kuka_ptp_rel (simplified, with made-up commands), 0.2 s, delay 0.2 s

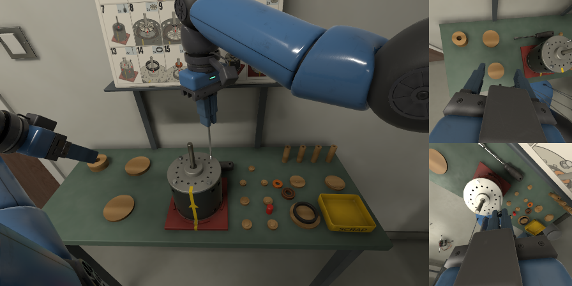R joints -40 37 67 -1 -104 0, 511 148 1056, 1 -1 -100, 64 -76 1, 9. L joints 48 4 103 33 -93 -64, 454 445 1026, 53 -22 -82, -39 -92 0, 66. Torso joints 844. Base. Camera 105 140 1314, 77 -1 -64, -5 -100 -5

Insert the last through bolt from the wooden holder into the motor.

R: PTP_REL {A1 0.00, A2 -0.24, A3 -4.24, A4 0.01, A5 4.50, A6 0.06}
R: GRIP(0.0)
L: PTP_REL {A1 0.01, A2 -0.04, A3 0.07, A4 0.01, A5 -0.02, A6 0.00}
